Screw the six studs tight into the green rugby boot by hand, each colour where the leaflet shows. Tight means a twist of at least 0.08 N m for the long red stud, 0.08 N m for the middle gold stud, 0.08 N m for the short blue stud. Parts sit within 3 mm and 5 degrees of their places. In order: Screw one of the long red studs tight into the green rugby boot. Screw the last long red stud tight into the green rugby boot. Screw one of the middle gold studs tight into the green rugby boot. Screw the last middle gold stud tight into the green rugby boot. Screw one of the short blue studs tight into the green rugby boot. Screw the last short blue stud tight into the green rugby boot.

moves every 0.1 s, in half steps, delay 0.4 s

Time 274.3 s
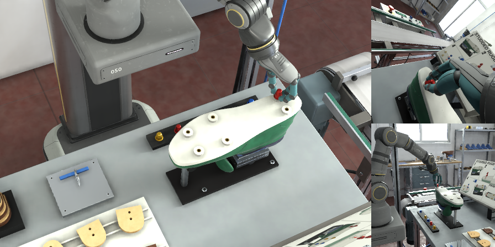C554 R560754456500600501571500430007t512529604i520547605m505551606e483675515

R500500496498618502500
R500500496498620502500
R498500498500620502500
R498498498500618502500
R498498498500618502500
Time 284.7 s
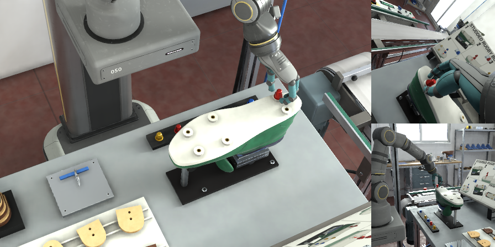C554 R560755456499600500579501438022t512522604i520556605m506557606e482675513

R500498498504382498500
R500498498504380498500
R498498498504380498500
R498498498504382500500
R498500498502382500500
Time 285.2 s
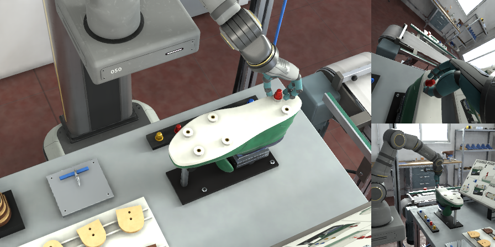C554 R560755456499600499599502514022t512522604i520556605m506557606e481681496

R496500496502382500500
R496500498502402500500
R496500498502442502500
hold
hold
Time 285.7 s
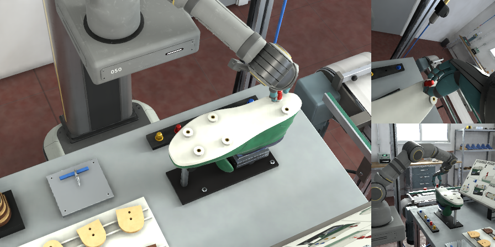C554 R560754456501600499546501589022t512522604i520556605m506557606e493699480

R498500500
hold
hold
Rt500502500i500497500m500497500
Rt500505500i500495500m500494500
